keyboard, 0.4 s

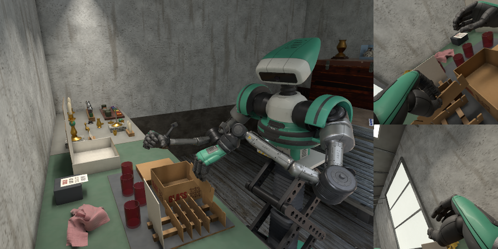R -126 379 978, 33 -1 -95, -76 -60 -25, 22, tips 15 28 124, 21 65 126, 4 66 125, -12 66 122, -27 68 109. L 44 462 851, -18 98 12, 95 15 27, 0, tips 16 -39 124, 21 -54 126, 4 -51 125, -13 -48 122, -28 -49 109. Base. Camera 651, -1 29 96, 100 2 0

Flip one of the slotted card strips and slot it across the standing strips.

R> x1 L> a21 r30 w7 i11 e3 j9
